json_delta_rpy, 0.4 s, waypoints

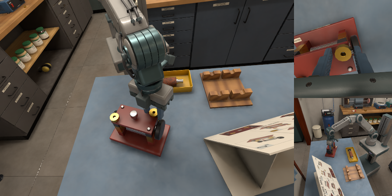R 679 -59 139, 1 -1 -100, 79 61 0, 39. Camera 947 -120 548, -62 11 -77, 32 94 -12

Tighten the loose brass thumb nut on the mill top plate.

{"arm": {"rotation": {"roll": 0.0, "pitch": 0.3, "yaw": 18.5}}}
